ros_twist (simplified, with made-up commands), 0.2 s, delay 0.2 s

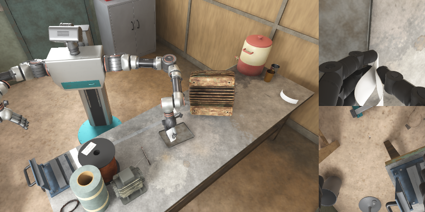R 501 -330 263, 0 0 -100, -16 99 0, 126, tips 0 -75 145, 23 74 147, 0 74 147, -23 74 147. L 542 593 92, 33 12 -94, 88 32 35, 0, tips 0 14 144, 23 -2 146, 0 -4 147, -23 -2 147. Base. Camera 1379 403 1198, -71 9 -70, 12 99 0

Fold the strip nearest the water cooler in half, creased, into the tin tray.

right_twist: {linear: {x: 0.000, y: 0.000, z: 0.000}, angular: {x: 0.00, y: 0.00, z: 0.00}}
right_gripper: {position: 0.126}
right_thumb: {thumb_x: 0.000, thumb_y: 0.000, thumb_z: 0.000}
right_index: {index_x: 0.000, index_y: 0.000, index_z: 0.000}
right_middle: {middle_x: 0.000, middle_y: 0.000, middle_z: 0.000}
right_ring: {ring_x: 0.000, ring_y: 0.000, ring_z: 0.000}
left_twist: {linear: {x: 0.000, y: 0.001, z: -0.002}, angular: {x: 0.00, y: 0.00, z: 0.00}}
left_gripper: {position: 0.000}
left_thumb: {thumb_x: 0.000, thumb_y: 0.000, thumb_z: 0.000}
left_index: {index_x: 0.000, index_y: 0.000, index_z: 0.000}
left_middle: {middle_x: 0.000, middle_y: 0.000, middle_z: 0.000}
left_ring: {ring_x: 0.000, ring_y: 0.000, ring_z: 0.000}
cmd_vel: {linear: {x: 0.000, y: 0.000}, angular: {z: 0.00}}
